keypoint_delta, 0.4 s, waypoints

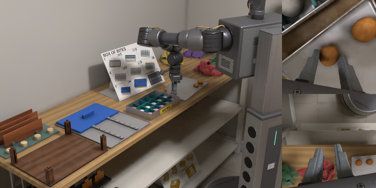R 679 674 2373, -1 100 0, -42 0 -91, 20. L 196 962 2210, 0 100 0, -13 0 99, 33. Camera 991, 0 41 91, 100 1 0

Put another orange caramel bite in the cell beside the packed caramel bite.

R500500500 L497470498501500496500500505
